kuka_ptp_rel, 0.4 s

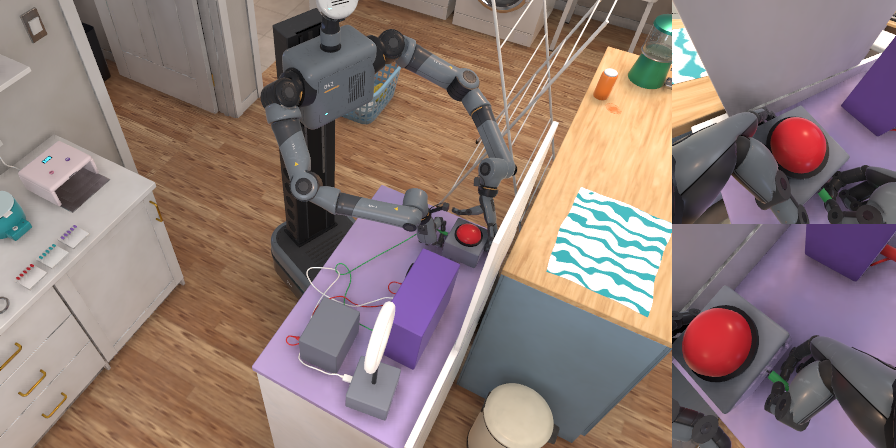R joints 44 22 -44 68 -126 66 -79, 587 67 881, -11 78 -62, 50 -50 -71, 0, tips 29 34 106, 25 55 109, 6 45 63, -14 43 57. L joints 51 49 -62 62 -80 43 -151, 654 122 912, -23 -61 -76, -94 -7 34, 96, tips 17 37 106, 32 -130 106, 6 -131 108, -20 -130 104. Torso joints 727. Base. Camera 1330 -951 2421, -50 38 -78, 60 80 1

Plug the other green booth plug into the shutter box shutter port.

R: PTP_REL {A1 0.74, A2 -0.79, A3 0.08, A4 -1.89, A5 0.22, A6 -0.37, A7 -0.78}
R: GRIP(0.2)
L: PTP_REL {A1 -0.11, A2 0.36, A3 -0.13, A4 0.83, A5 -0.31, A6 -0.19, A7 0.66}
